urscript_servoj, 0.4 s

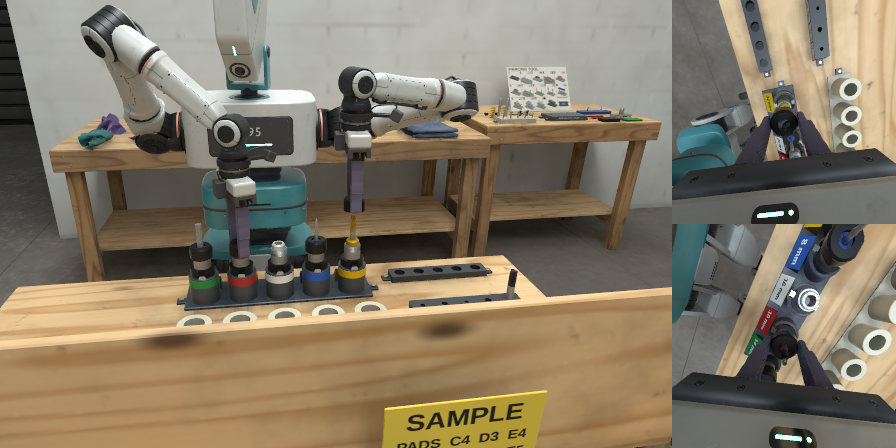R joints 143 6 -129 116 -43 51 142, 334 -35 134, 0 0 -100, 94 35 0, 50. L joints 121 58 -93 125 -63 99 -23, 329 223 225, 0 0 -100, 100 -5 0, 49. Torso joints 328. Base. Camera 1347 31 611, -91 14 -39, 14 99 1
servoj([2.4882, 0.1084, -2.2576, 2.0265, -0.7494, 0.8884, 2.4843]) # right
rq_move(156) # right
servoj([2.1056, 1.0069, -1.6164, 2.1821, -1.1021, 1.7345, -0.4086]) # left
rq_move(158) # left
set_torso([0.328])
set_base([0.000, 0.000, 0.0000])

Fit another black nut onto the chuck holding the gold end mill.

servoj([2.4883, 0.1033, -2.2569, 2.0284, -0.7493, 0.8835, 2.4889]) # right
rq_move(126) # right
servoj([2.0828, 1.0124, -1.6257, 2.1948, -1.1286, 1.7166, -0.4085]) # left
rq_move(178) # left
set_base([0.000, 0.000, -0.0002])
